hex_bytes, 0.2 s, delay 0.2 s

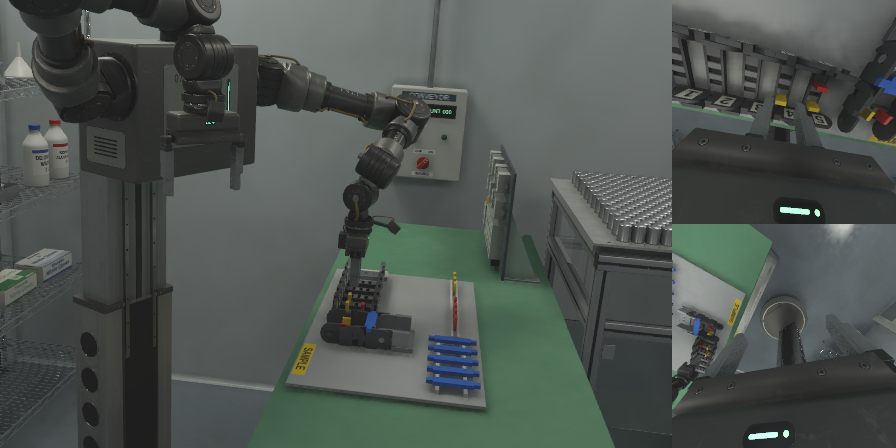R -204 278 1242, 1 100 0, -81 0 -58, 110. L 82 599 1741, 0 100 0, -12 0 -99, 30. Base. Camera 687, 2 26 97, 100 -6 0

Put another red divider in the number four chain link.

800800800800800800000A808AE7F27F8806820BAE800800800
